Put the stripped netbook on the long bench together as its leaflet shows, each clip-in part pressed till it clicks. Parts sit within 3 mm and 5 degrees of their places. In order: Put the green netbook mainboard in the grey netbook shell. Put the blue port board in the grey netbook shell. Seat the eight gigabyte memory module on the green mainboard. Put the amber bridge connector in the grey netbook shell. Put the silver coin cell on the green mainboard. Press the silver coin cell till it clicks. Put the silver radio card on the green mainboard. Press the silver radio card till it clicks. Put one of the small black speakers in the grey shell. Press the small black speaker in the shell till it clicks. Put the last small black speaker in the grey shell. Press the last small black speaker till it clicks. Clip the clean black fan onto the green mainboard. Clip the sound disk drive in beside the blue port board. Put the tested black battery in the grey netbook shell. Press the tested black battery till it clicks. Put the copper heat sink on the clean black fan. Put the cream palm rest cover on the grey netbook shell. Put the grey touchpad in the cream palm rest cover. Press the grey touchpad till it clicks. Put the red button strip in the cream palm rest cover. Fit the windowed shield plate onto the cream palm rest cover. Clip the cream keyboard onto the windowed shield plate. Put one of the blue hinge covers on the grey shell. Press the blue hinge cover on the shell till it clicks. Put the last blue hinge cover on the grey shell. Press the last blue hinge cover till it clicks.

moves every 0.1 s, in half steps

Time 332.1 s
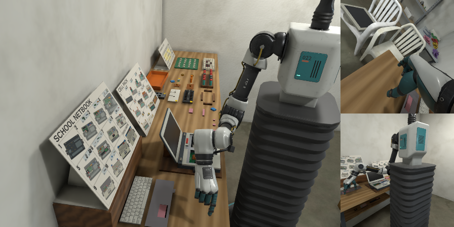C531 R539687411492600499510500400057t515497625i515596625m506543574r490540566l479539560e578651502

R448498521499572498500
R449498519499572498500
R449498519499572498500
R449498519499574498500
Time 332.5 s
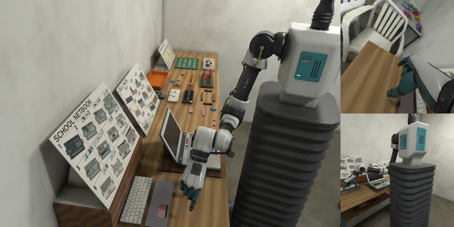C531 R529687415495600501464499407057t515497625i515596625m506543574r490540566l479539560e579652504

R448498520499574498500
R448498520500574500500
R448498521500572500500
R450498521498572501500
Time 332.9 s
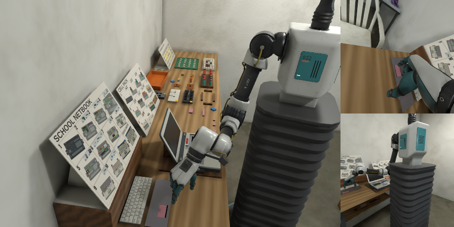C531 R519687419497600502425499434057t515497625i515596625m506543574r490540566l479539560e580652502

R450498521497572499500
R450498521497572499500
R448496521498572501500
R450498521498572501500
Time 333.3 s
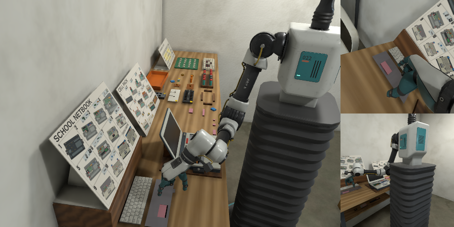C531 R509687423499600501403499475057t515497625i515596625m506543574r490540566l479539560e577650497

R454500519498568501500
R461510517498556501500
R473518512498542501500
R485516506500522500500
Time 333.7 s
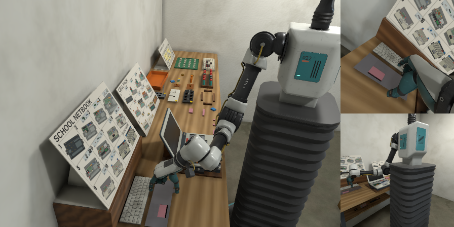C531 R502690426499600500400499510057t515497625i515596625m506543574r490540566l479539560e574648490

hold
R500496500501502502500
hold
hold
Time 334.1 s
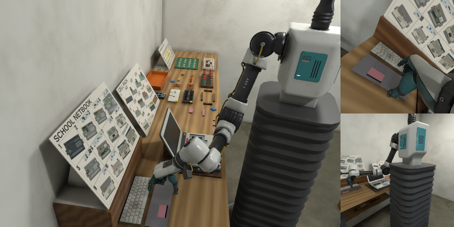C531 R502690426499600500401499512057t515497625i515596625m506543574r490540566l479539560e573648489

hold
R500514500500502500500
R497530499
R497548499
R499552498500502500500
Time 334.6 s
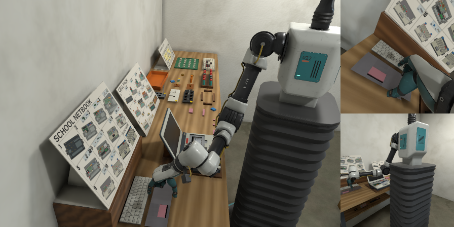C531 R501695425499600500401499513057t515497625i515596625m506543574r490540566l479539560e574647488

R502548499
R502536499500500500500
R502518499
hold
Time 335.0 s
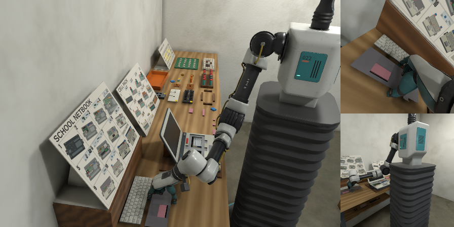C531 R501703425499600501401499513057t515497625i515596626m506543574r490540566l479539560e574647487

hold
R503498501
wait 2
Rt501504500i500495500
Rt500504500
Rt500504500
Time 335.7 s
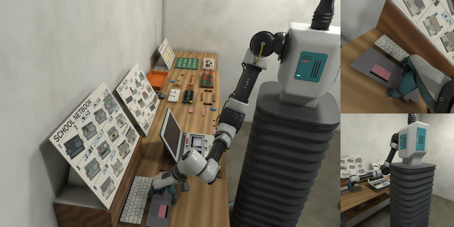C531 R501703425499600500401499513054t515499624i515592625m506543574r490540566l479539560e574647487

Rt500505500i500496500
Rt500505500
Rt500502500i499500500
Rt500505501i500495501r500500499l500500499
Rt500510501i500490501m500500497r500500497l500500498
Rt501515501i501485500l501500497
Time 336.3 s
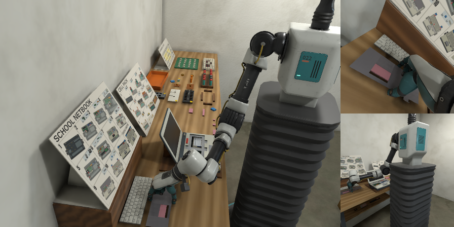C531 R501703425499600500401499513050t515501625i515590626m506544573r490540564l479539558e574647487

Rm500500497r500500497
Rm500500497r500500497l501501497
Ri501489500m500500497
Rm500500497r500500497l500500498
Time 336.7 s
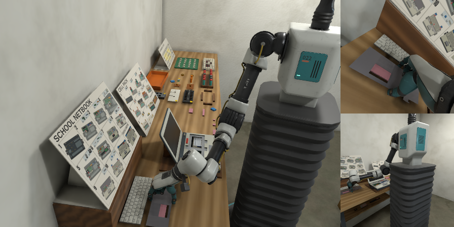C531 R501703425499600500401499513050t515501625i515588626m506544569r490540561l479540555e574647487

Rt500514500m500500497r500500497l500500498
hold
Rm500500497r499501497l500501498
R502488499
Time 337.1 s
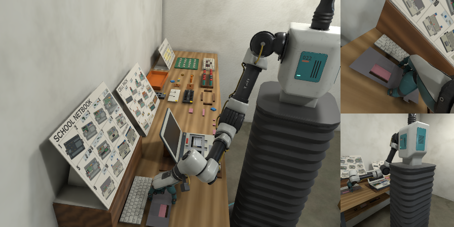C531 R501703425499600500401499513050t515501624i515589626m506544565r490541558l479541552e574647487

R503470501
R506440504i500488500m500501498r500501499l500501499
R515414512
R535416532
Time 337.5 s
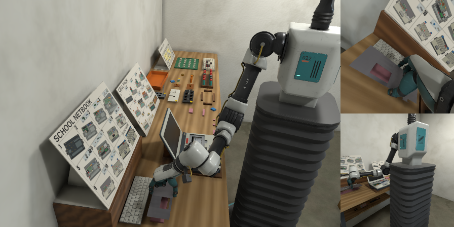C531 R503692427499600500401499513050t515502624i515589625m506545563r490542557l478542551e574648489

R565440559501498497500r500501499
R588472582
R598488592
R599496593
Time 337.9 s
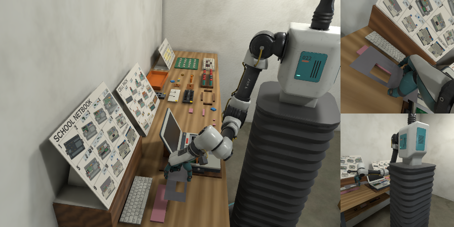C531 R518687441500600500401500512050t515502624i515589625m506545563r490542556l478542551e582652504

R598498592
R596500592501500497500
R590498599
R572498608501500497500
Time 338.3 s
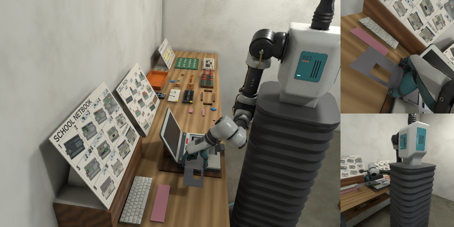C531 R535687460501600500401501512050t515502624i515589625m506545563r490542556l478542551e598653522

R544498618
R521498626499500496500
R506498630
R501498628
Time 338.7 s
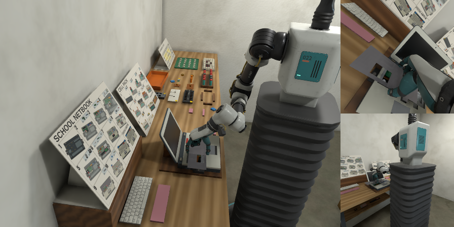C531 R539687484502600499401502512050t515502624i515589625m506545563r490542556l478542551e598643550

R500500621
R502508602501500497500t501515500i501487500r500501500
R504522569t501511500i501492500
R502526535t500508500i500495500
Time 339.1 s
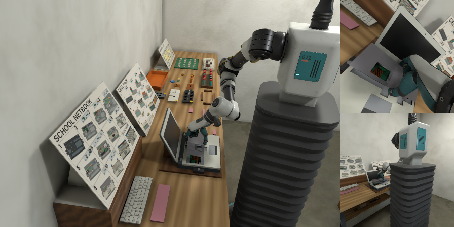C531 R539690502503600499401504512047t515503624i515586625m506545563r490543556l478542551e584621573

R503516514t500506500i500497500m500500501r500500501
Rt500505500i500498500m500500503r500499502l501499502
Rt500504500m500499504r500499503l501499503
Rt500503500i500498500m500499504r500499504
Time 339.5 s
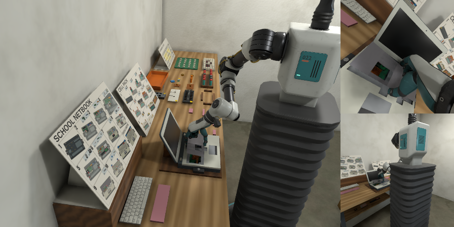C531 R540691503503600500401503512048t515503624i515587625m506544566r490542558l479541553e585619574

Rm500499504r500499503l500499503
Ri500499500m500500503r500499503
R500498496t500503500m500500503l500499502
R500500494t500502500r500499502l500500502
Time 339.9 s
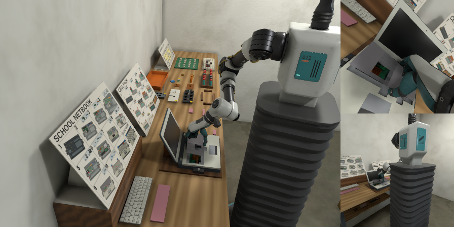C531 R539691503503600500401503512048t515503624i515588625m506543570r490541562l479540556e585619574

Rm500500502
Rr500500502
hold
Rm500500501
R503500497502502499500l501499501
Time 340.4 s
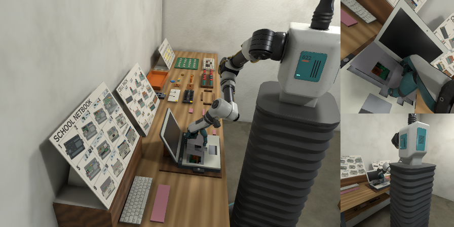C531 R539691503503600500401503512048t515503624i515588625m506543572r490541564l478540558e585620574

R508512493506504498500
R514524491509506497500
R514522491
hold
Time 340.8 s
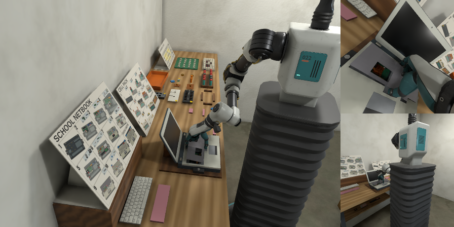C531 R541695502505600504401504515048t515503624i515589625m506543573r490541564l479539558e592627569

R503502497
hold
hold
R501504497
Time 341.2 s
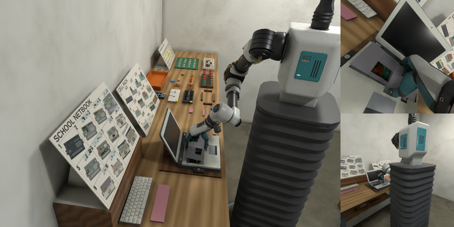C531 R541695502504600504401504515048t515503624i515589625m506543573r490541564l479539558e592627569

R503508497499498498500
R503510497i501498501
R501496497
R501496497
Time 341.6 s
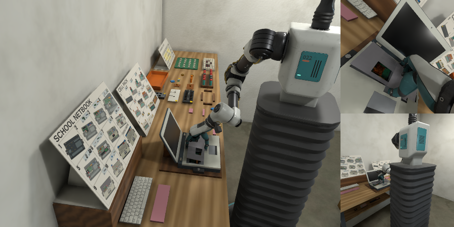C531 R541695502504600504401503514048t515503624i515589625m506543573r490541564l479539558e593627569

hold
hold
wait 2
R503498497t500501500i500499500
R503496497t500501500i500499500
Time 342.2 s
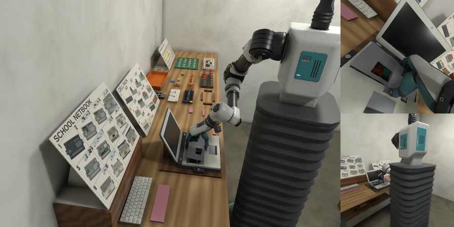C531 R541695502505600504401504514049t515503624i515589625m506543573r490541564l479539558e592627569

R503488497t500498500i500501500
R501478497t500496500i500504500
R501470497t500495500i500506500
R502468499t500497500m500500501r500500501l500500501
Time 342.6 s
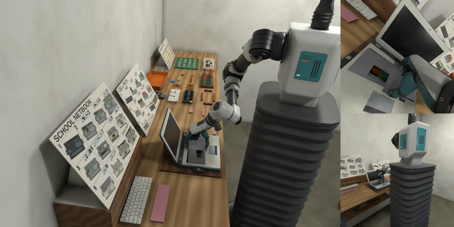C531 R541692502505600504401505514054t514499624i515593625m506543573r490541564l479539558e590625571

R501478497t500499500
R501488497t500501500m500500501
Rm500500501
hold
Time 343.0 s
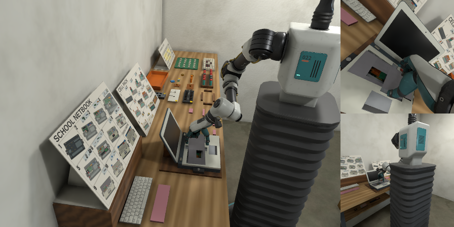C531 R541689502505600504401505514055t514499624i515595625m506543574r491541566l479539559e588624572

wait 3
Rr500500501
hold
Ri501499500
hold
hold
Rt501514500i500488500
Ri500487500
Rt500513500i499488500
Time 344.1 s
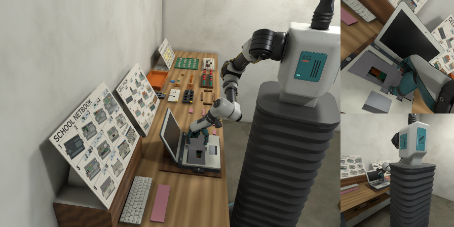C531 R541689502505600504401505514037t515511624i515583625m506543574r491541566l479539559e588624572

Rt500512500i500488500
Rt500511500i500488500
Rt500509500i500493500
Rt500503500i500495500
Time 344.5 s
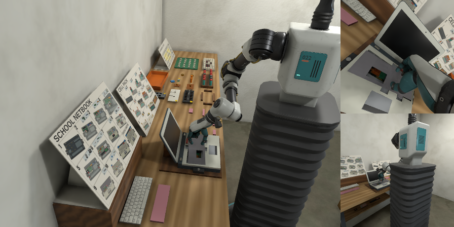C531 R541689502505600504401505514020t515523624i515571625m506543574r491541566l479539559e588624572

Rt500502500i500497500
Rt500502500
Ri500496499r500500499
Rt500502500i500499500r499500500
Rt500503499i500496499m500500499r500500499
Rt500499500i500501500m500501500r500499500
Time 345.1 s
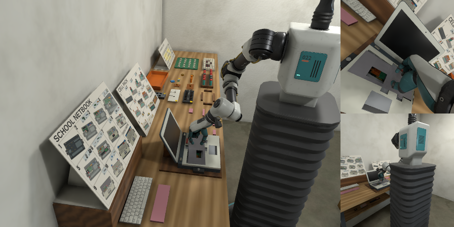C531 R541689502505600504401505514014t515526624i516567625m506543574r490541566l479539559e588624572

Rt500504499i500496499m500500499r500500499
Rt501508499i501492499m500500497r500500497l500500498
Rt501512497i501489497l501500497
Rt499496501i499505501m500500502r500500501l500500501
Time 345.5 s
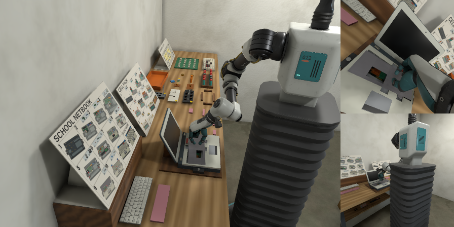C531 R541689502505600504401505514003t516533623i516560624m506543571r490540563l479539558e588624572

R501500497t499492502m500500502l500500502
R503512497496498506500t499492502m500500502
R503524497492498512500m500500501
R504522499
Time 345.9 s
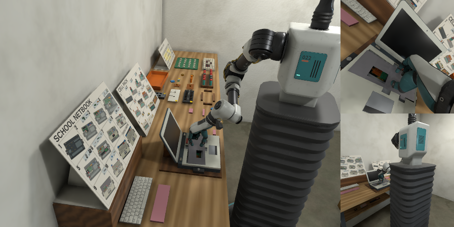C531 R541692502501600501401501513015t515526624i515568625m506543574r490540566l479539560e592625571

R504510499
hold
R501498497501500502500
hold
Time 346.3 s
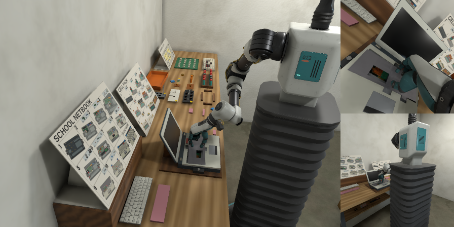C531 R541693502500600500401500513015t515526624i515568625m506543574r490540566l479539560e595625571

hold
hold
R501500497
R501504497500502500500
R501506497
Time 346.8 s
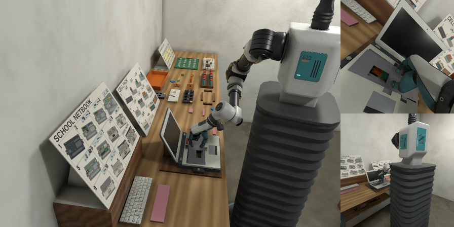C531 R541693502499600500401499514015t514526624i515569625m506543574r490540566l479539560e595625571

R501498497500500500500
hold
Rt501499500i500499500
hold
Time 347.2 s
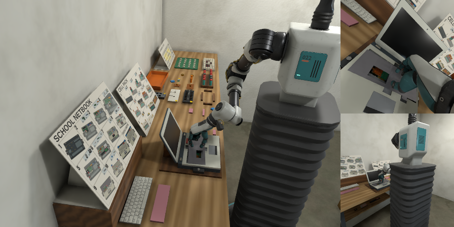C531 R541693502499600500401499513015t515525624i515568625m506543574r490540566l479539560e595625571

hold
hold
R501500497500502500500
R503502497
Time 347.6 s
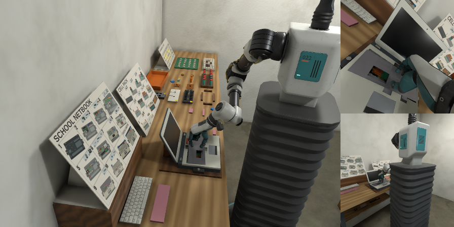C531 R541693502499600500401499514016t515525624i515568625m506543574r490540566l479539560e595625571

R505502496
R507502497
R507502497
R507500497t500500501
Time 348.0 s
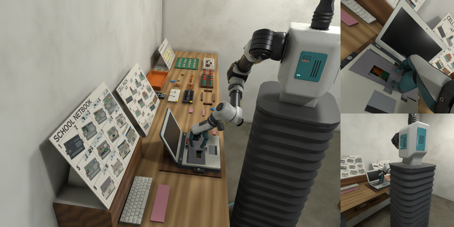C531 R542693501499600500401499514015t515526624i515569626m506543574r490540566l479539560e597626570

R506496498
R505488496t500499501
R503476497
R501468497
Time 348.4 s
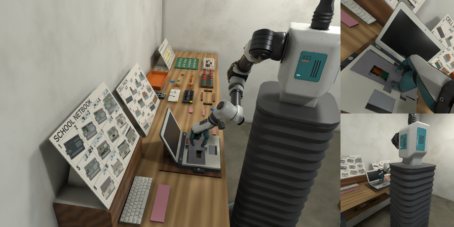C531 R543691501499600500401499514015t515525625i515568625m506543574r490540566l479539560e597626571

R501476497
R501488497t500500499
hold
hold
hold
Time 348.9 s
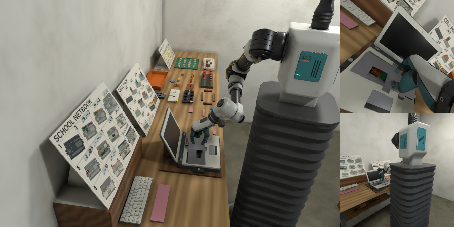C531 R543689501499600500401499514015t515525624i515568625m506543574r490540566l479539560e595624572

R499506498
R496516500
R493520498
R495518498500498500500
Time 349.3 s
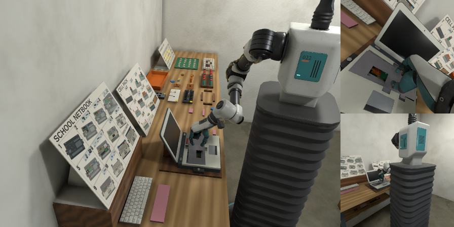C531 R542691502499600500401499514015t515525624i515568625m506543574r490540566l479539560e595625571

R497510497
hold
R501498497
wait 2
R503500497
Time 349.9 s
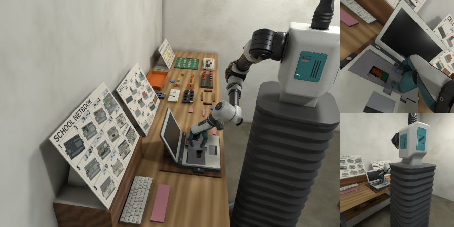C531 R541693502499600500401499513015t515525624i515568625m506543574r490540566l479539560e595625571

R503502497503500501500
R503504497
R501498497500500500500
hold
